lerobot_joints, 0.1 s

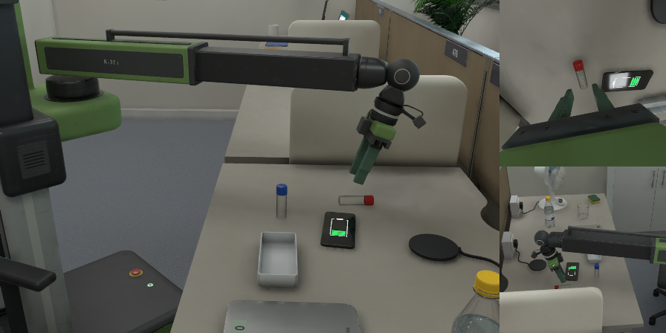R joints 60 371 -6 -108 161, 438 -713 83, -24 22 -95, -66 -75 0, 44. Torso joints 575. Camera -510 -1401 569, 61 70 -38, 75 -66 -1
{"j1.pos": 59.7, "j2.pos": 370.7, "j3.pos": -6.0, "j4.pos": -108.1, "j5.pos": 161.0, "grip.pos": 40, "t1.pos": 575.3}

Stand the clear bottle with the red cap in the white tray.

{"j1.pos": 59.7, "j2.pos": 369.7, "j3.pos": -6.0, "j4.pos": -107.9, "j5.pos": 161.0, "grip.pos": 40, "t1.pos": 547.3}
